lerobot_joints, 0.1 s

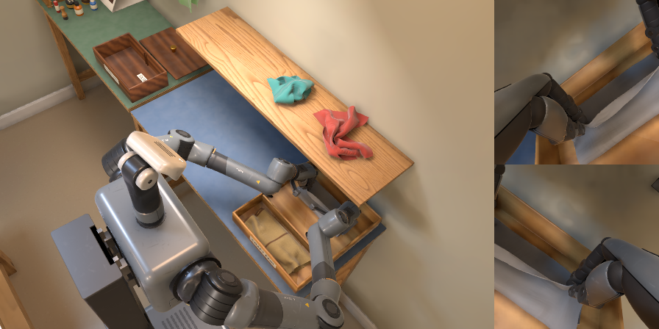R joints 47 45 -74 83 17 -38 76, 680 -125 898, 15 9 -98, 98 11 16, 0, tips 15 41 123, 24 50 125, 6 49 126, -13 47 121. L joints 41 30 -64 81 8 -52 75, 664 50 894, 15 -8 -99, -99 3 -15, 0, tips 13 -37 124, 24 -50 125, 6 -52 125, -13 -47 121. Torso joints 761. Base. Camera -72 -475 2259, 36 44 -82, 81 -58 5
{"right_j1.pos": 47.4, "right_j2.pos": 44.9, "right_j3.pos": -73.7, "right_j4.pos": 83.4, "right_j5.pos": 17.0, "right_j6.pos": -38.3, "right_j7.pos": 76.1, "right_grip.pos": 0, "right_thumb_x.pos": 15.0, "right_thumb_y.pos": 41.3, "right_thumb_z.pos": 122.6, "right_index_x.pos": 23.7, "right_index_y.pos": 49.6, "right_index_z.pos": 124.7, "right_middle_x.pos": 5.6, "right_middle_y.pos": 49.4, "right_middle_z.pos": 126.4, "right_ring_x.pos": -12.6, "right_ring_y.pos": 47.4, "right_ring_z.pos": 121.1, "left_j1.pos": 41.1, "left_j2.pos": 30.2, "left_j3.pos": -63.8, "left_j4.pos": 80.9, "left_j5.pos": 7.9, "left_j6.pos": -51.8, "left_j7.pos": 74.6, "left_grip.pos": 0, "left_thumb_x.pos": 13.3, "left_thumb_y.pos": -37.4, "left_thumb_z.pos": 123.9, "left_index_x.pos": 23.7, "left_index_y.pos": -49.7, "left_index_z.pos": 124.7, "left_middle_x.pos": 5.6, "left_middle_y.pos": -51.6, "left_middle_z.pos": 125.1, "left_ring_x.pos": -12.6, "left_ring_y.pos": -47.3, "left_ring_z.pos": 121.3, "t1.pos": 761.4, "forward.pos": 0.0, "left.pos": 0.0, "turn_left.pos": 0.0}

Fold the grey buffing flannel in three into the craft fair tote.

{"right_j1.pos": 50.0, "right_j2.pos": 42.2, "right_j3.pos": -75.2, "right_j4.pos": 78.4, "right_j5.pos": 22.3, "right_j6.pos": -37.5, "right_j7.pos": 72.6, "right_grip.pos": 0, "right_thumb_x.pos": 21.3, "right_thumb_y.pos": 70.9, "right_thumb_z.pos": 107.3, "right_index_x.pos": 21.6, "right_index_y.pos": 29.0, "right_index_z.pos": 114.4, "right_middle_x.pos": 5.6, "right_middle_y.pos": 37.8, "right_middle_z.pos": 118.5, "right_ring_x.pos": -12.7, "right_ring_y.pos": 47.4, "right_ring_z.pos": 121.1, "left_j1.pos": 43.4, "left_j2.pos": 28.2, "left_j3.pos": -64.1, "left_j4.pos": 76.0, "left_j5.pos": 11.7, "left_j6.pos": -50.7, "left_j7.pos": 72.0, "left_grip.pos": 0, "left_thumb_x.pos": 20.2, "left_thumb_y.pos": -65.6, "left_thumb_z.pos": 112.4, "left_index_x.pos": 21.8, "left_index_y.pos": -32.5, "left_index_z.pos": 117.3, "left_middle_x.pos": 5.6, "left_middle_y.pos": -43.1, "left_middle_z.pos": 120.9, "left_ring_x.pos": -12.2, "left_ring_y.pos": -48.1, "left_ring_z.pos": 121.3, "t1.pos": 761.3, "forward.pos": 0.0, "left.pos": 0.0, "turn_left.pos": 0.0}
